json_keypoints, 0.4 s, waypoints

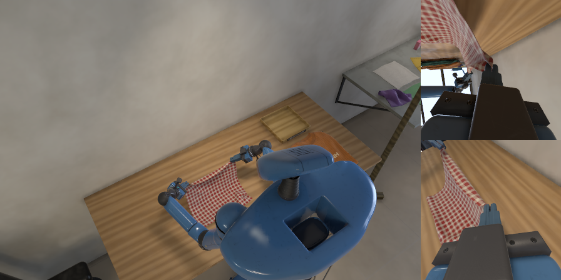R 625 -169 985, 43 72 -54, 87 -48 5, 2. L 630 159 985, 39 -75 -53, 92 27 29, 2. Base. Camera -433 598 2741, 55 -32 -77, -54 -84 -3
{"right": {"points": [573.5, -255.9, 1050.0, 615.7, -163.8, 984.7, 634.8, -174.4, 985.8]}, "left": {"points": [583.0, 249.4, 1048.5, 640.1, 162.4, 987.8, 620.0, 156.5, 981.4]}, "base": [0.0, 0.0, 0.000]}

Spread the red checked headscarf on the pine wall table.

{"right": {"points": [520.2, -259.8, 1098.9, 563.1, -163.6, 1040.0, 584.3, -175.5, 1041.1]}, "left": {"points": [530.2, 253.8, 1098.5, 589.6, 164.4, 1043.4, 566.6, 157.2, 1035.9]}, "base": [-0.1, 0.0, 0.000]}
